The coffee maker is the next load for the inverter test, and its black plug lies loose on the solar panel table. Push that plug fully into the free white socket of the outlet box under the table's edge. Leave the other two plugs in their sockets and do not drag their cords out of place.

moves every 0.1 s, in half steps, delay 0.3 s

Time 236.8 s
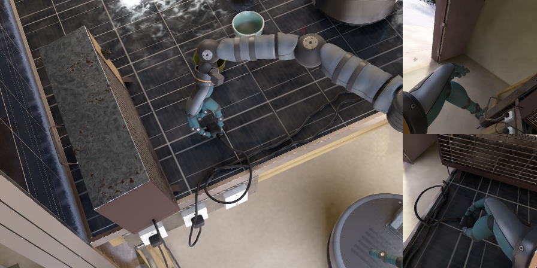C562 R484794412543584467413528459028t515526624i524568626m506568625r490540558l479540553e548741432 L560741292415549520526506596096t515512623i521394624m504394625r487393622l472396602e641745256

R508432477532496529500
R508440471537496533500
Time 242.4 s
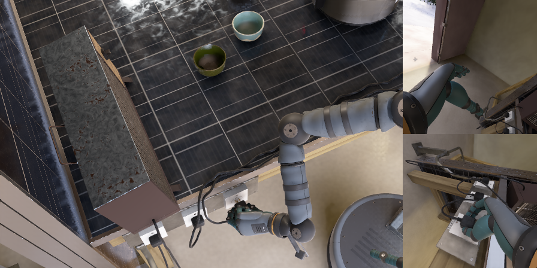C562 R501833364472556578408507462028t515525624i523568625m506567625r490543556l478542551e536766392 L560741292415549520526506596096t515512623i521394624m504394625r487393622l472396602e640745256

hold
R500500504
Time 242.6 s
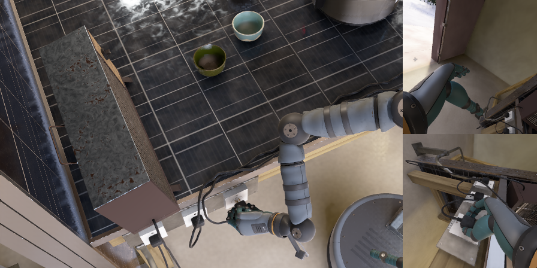C562 R502833364472556578408506462028t515525624i523568625m506567625r490543556l478542551e536766392 L560741292415549520526506596096t515512623i521394624m504394625r487393622l472396602e640745256

hold
R498500506
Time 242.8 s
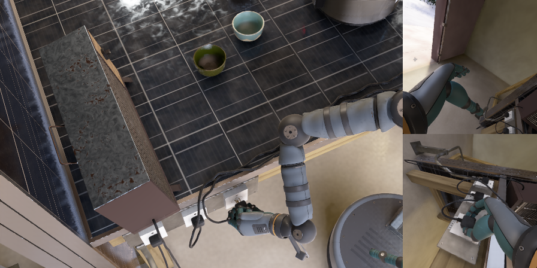C562 R502834364471555578407505462028t513525624i523567625m506568625r490543556l478542551e536767391 L560741293415549520526506596096t515512623i521394624m504394625r487393622l472396602e640745256

L502500502
R499500508
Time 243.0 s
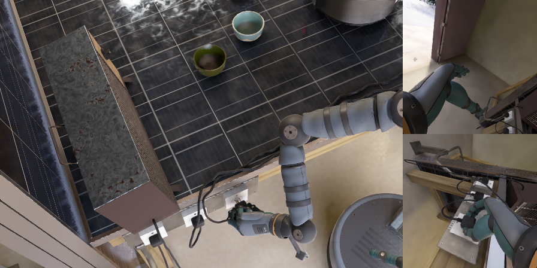C562 R502834364471555578407505462028t513525624i523567625m506568625r490543556l478542551e536767391 L560741292415549520526506596096t515512623i521394624m504394625r487393622l472396602e640745256

R499500510
R499500510
R497500510
Rt504539483i499479493
L502498502
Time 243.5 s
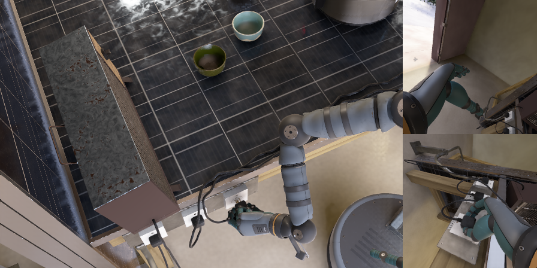C562 R502834364471555578408505462028t513525624i523567625m506568625r490543556l478542551e536767391 L560741292415549520526506596096t515512623i521394624m504394625r487393622l472396602e640745256

hold
R499500508
R502500504500500502500
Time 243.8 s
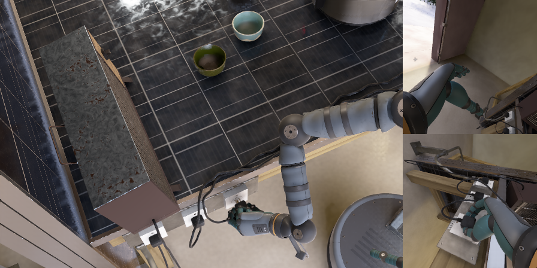C562 R502834364471556578408505462028t513525624i523567625m506568625r490543556l478542551e536767391 L560741292415549520526506596096t515512623i521394624m504394625r487393622l472396602e640745256

R504500498498500506500
R504502498497502508500
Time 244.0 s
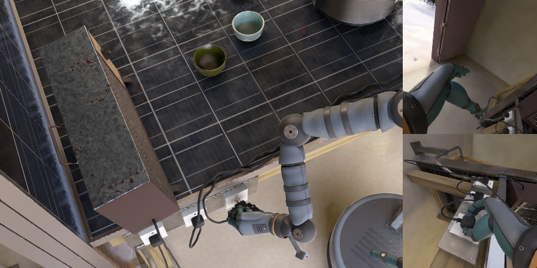C562 R502833364471556578408505462027t514525624i525567625m506568625r490543556l478542551e536767392 L560741292415549520526506596096t515512623i521394624m504394625r487393622l472396602e640745256

R504502498497502510500
R504500498497502506500t505540483i496480493 L502500500
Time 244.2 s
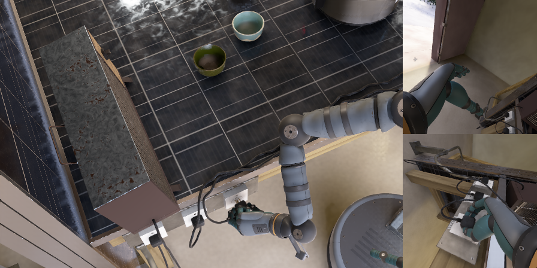C562 R502834364471555578407504462028t513525624i525567625m507568625r490543556l478542551e536767391 L560741292415549520526506596096t515512623i521394624m504394625r487393622l472396602e640745256

R504498498498500502500
hold
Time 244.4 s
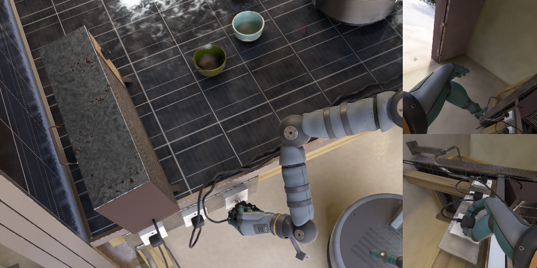C562 R502834364470555578407501463028t513525624i525567625m507568625r490543556l478542551e537768391 L560741293415549520526506596096t515512623i521394624m504394625r487393622l472396602e640745256

hold
R502500502
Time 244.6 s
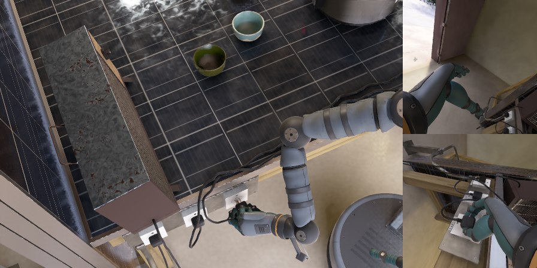C562 R502834363469555577407498464028t513525624i525567625m507568625r490543556l478542551e537768391 L560741292415549520526506596096t515512623i521394624m504394625r487393622l472396602e640745256

R500502502500500502500
hold
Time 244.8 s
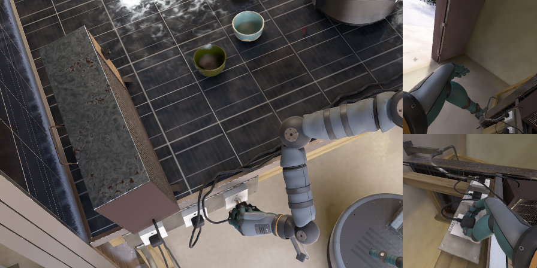C562 R502834363468555577407498463028t514525624i524567625m506568625r490543556l478542551e537768391 L560741292415549520526506596096t515512623i521394624m504394625r487393622l472396602e640745256

R502500502
R500498504t506540483
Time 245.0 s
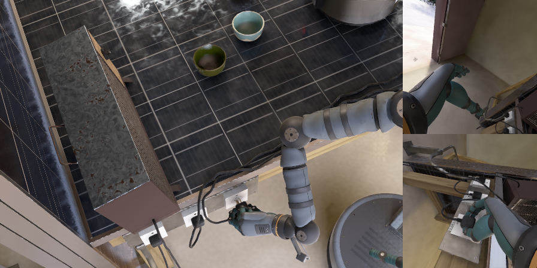C562 R502834363468555577407498463028t514525624i524567625m506568625r490543556l478542551e537768391 L560741292415549520526506596096t515512623i521394624m504394625r487393622l472396602e640745256

hold
R500498502 L504498500
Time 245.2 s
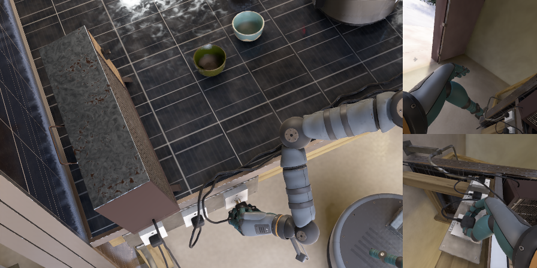C562 R502834363468555577407497463028t514525624i524567625m506568625r490543556l478542551e537769390 L560741292415549520526506596096t515512623i521394624m504394625r487393622l472396602e640745256

R498500502
R498500504
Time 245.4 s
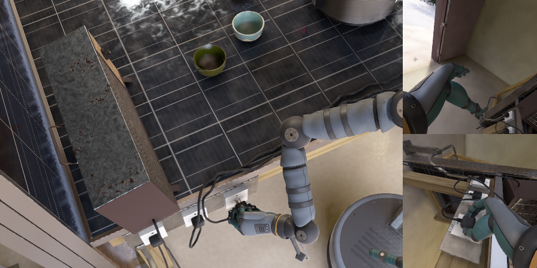C562 R502834364468555577407497463028t514525624i524567625m506568625r490543556l478542551e537769391 L560741292415549520526506596096t515512623i521394624m504394625r487393622l472396602e640745256

R500498506
R501498508
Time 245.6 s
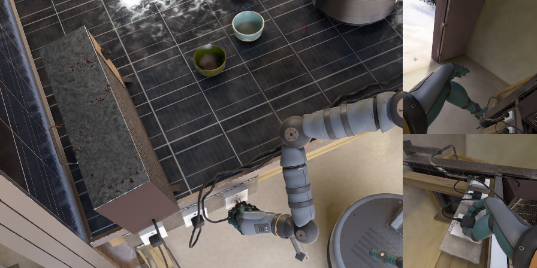C562 R502834364468555577407497463028t515525624i524567625m506567625r490543556l478542551e537769391 L560741292415549520526506596096t515512623i521394624m504394625r487393622l472396602e640745256

L502500502
R499500508
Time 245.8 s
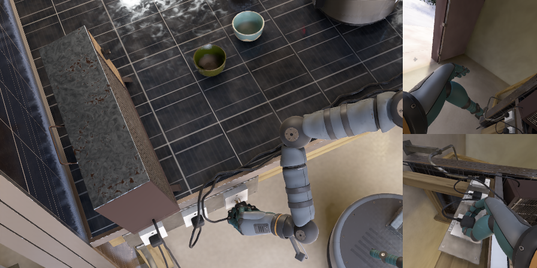C562 R502834364468555577407497463028t516525624i524567625m506567625r490543556l478542551e537769391 L560741292415549520526506596096t515512623i521394624m504394625r487393622l472396602e640745256

hold
hold
hold
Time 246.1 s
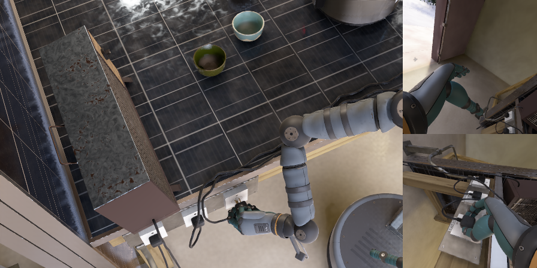C562 R502834364468555577407497463028t516525624i524567625m506567625r490543556l478542551e537768391 L560741292415549520526506596096t515512623i521394624m504394625r487393622l472396602e640745256

R502498504502500494500
R504498500501500490500
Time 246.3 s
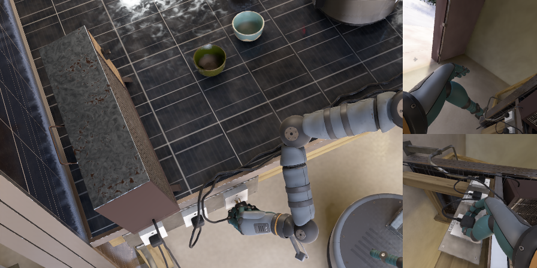C562 R502834364468556577407497463028t516525624i524567625m506567625r490543556l478542551e537768391 L560741292415549520526506596096t515512623i521394624m504394625r487393622l472396602e640745256

hold
hold
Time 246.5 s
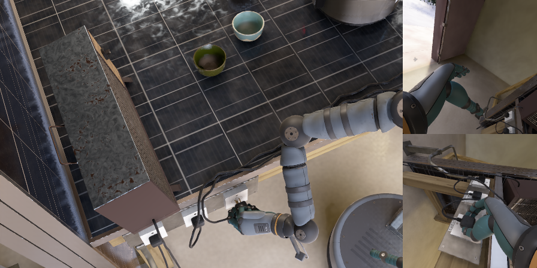C562 R502834364468556577407498463028t516525624i524567625m506567625r490543556l478542551e537768391 L560741292415549520526506596096t515512623i521394624m504394625r487393622l472396602e640745256

R504498504
hold
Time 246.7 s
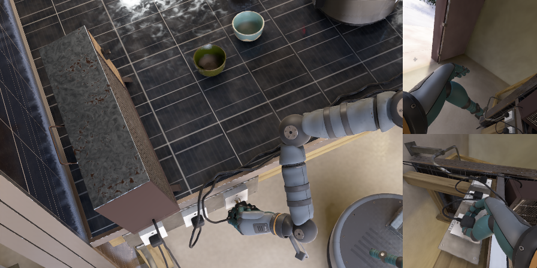C562 R502834364470557577407501463028t516525624i524567625m506567625r490543556l478542551e537768392 L560741293415549520526506596096t515512623i521394624m504394625r487393622l472396602e640745256

hold
R502500506
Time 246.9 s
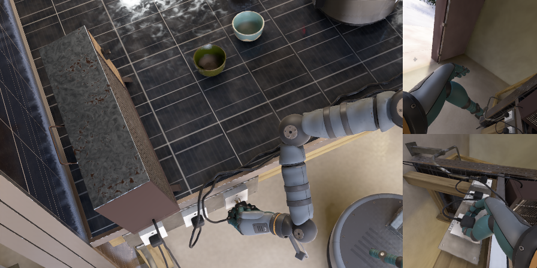C562 R502834364470557577407501463028t516525624i524567625m506567625r490543556l478542551e537768392 L560741292415549520526506596096t515512623i521394624m504394625r487393622l472396602e640745256

hold
R500500506
R501500508
R499500508
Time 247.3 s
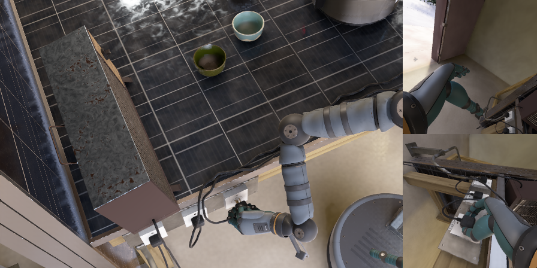C562 R502834364470557577407501463028t516525624i524567625m506567625r490543556l478542551e537767392 L560741292415549520526506596096t515512623i521394624m504394625r487393622l472396602e640745256

Re498494496
hold
hold
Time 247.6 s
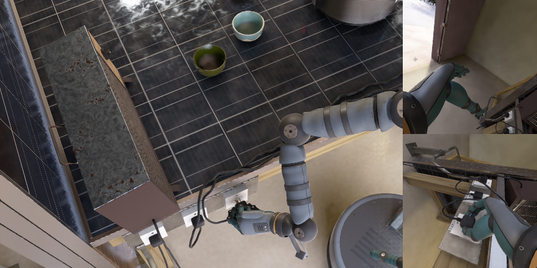C562 R502834364470557576407501463028t516525624i524567625m506567625r490543556l478542551e537767392 L560741292415549520526506596096t515512623i521394624m504394625r487393622l472396602e640745256

hold
R500500504502502498500
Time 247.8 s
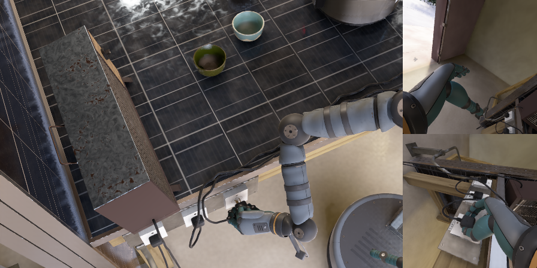C562 R502834364470557577407501463028t516525624i524567625m506567625r490543556l478542551e536767392 L560741292415549520526506596096t515512623i521394624m504394625r487393622l472396602e640745256

R502500500504502496500
R502498500
Rt502540482i497479492
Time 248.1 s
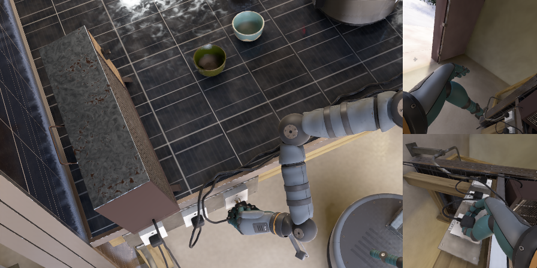C562 R502834364470557577407501463028t516525624i524567625m506567625r490543556l478542551e536767392 L560741292415549520526506596096t515512623i521394624m504394625r487393622l472396602e640745256

R502498504
hold
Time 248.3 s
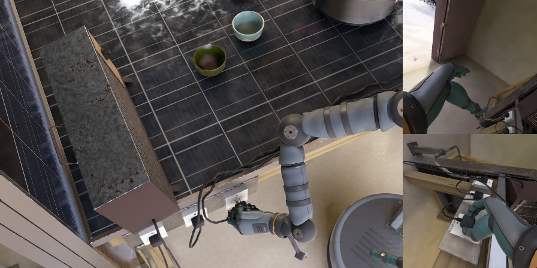C562 R502834364471556577407503463028t516525624i524567625m506567625r490543556l478542551e536767391 L560741292415549520526506596096t515512623i521394624m504394625r487393622l472396602e640745256

hold
hold
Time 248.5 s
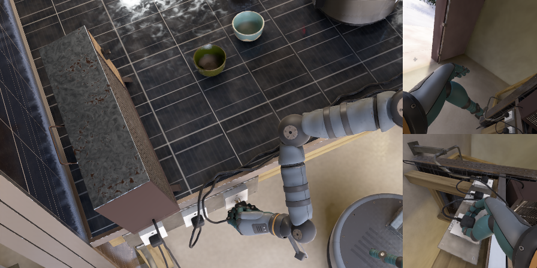C562 R502834364471556578407503463028t515525624i523567625m506567625r490543556l478542551e536767391 L560741292415549520526506596096t515512623i521394624m504394625r487393622l472396602e640745256

R500502504
R500502506
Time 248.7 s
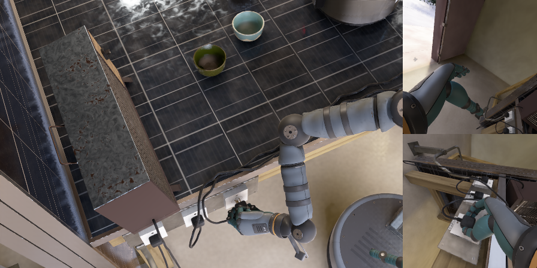C562 R502834364471556577407503463028t515525624i523568625m506567625r490543556l478542551e536767391 L560741292415549520526506596096t515512623i521394624m504394625r487393622l472396602e640745256

R501500508
R502498506
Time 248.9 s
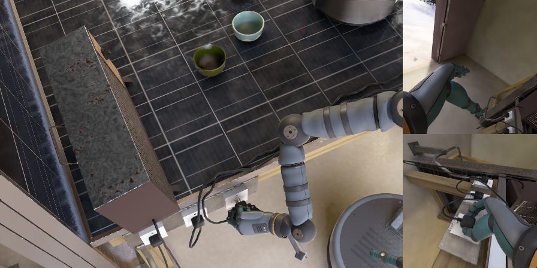C562 R502834364471556577407503463028t515525624i523568625m506568625r490543556l478542551e536767391 L560741292415549520526506596096t515512623i521394624m504394625r487393622l472396602e640745256

R501498508
R501498510
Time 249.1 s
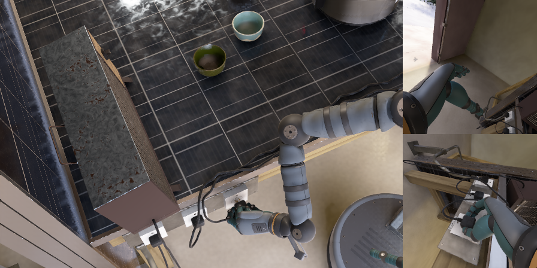C562 R501834364471556577407503463028t515525624i523568625m506568625r490543556l478542551e536767392 L560741292415549520526506596096t515512623i521394624m504394625r487393622l472396602e640745256

hold
hold
